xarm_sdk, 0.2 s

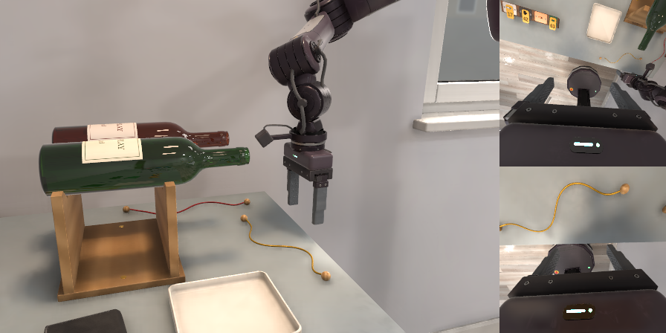R 445 -217 48, 0 0 -100, -10 -100 0, 92. L 530 63 418, 0 0 -100, 0 -100 0, 110. Camera 880 414 358, -43 -86 -29, -90 44 1
right.set_servo_cartesian([444.9, -216.6, 48.4, -179.7, 0.2, -5.5])
right.set_gripper_position(710)
left.set_servo_cartesian([529.8, 63.4, 417.9, -179.8, 0.1, 0.0])
left.set_gripper_position(850)

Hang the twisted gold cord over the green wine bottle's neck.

right.set_servo_cartesian([479.2, -196.9, 62.3, -180.1, 0.0, -13.0])
right.set_gripper_position(401)
left.set_servo_cartesian([530.3, 63.9, 417.5, -179.9, 0.0, 0.0])
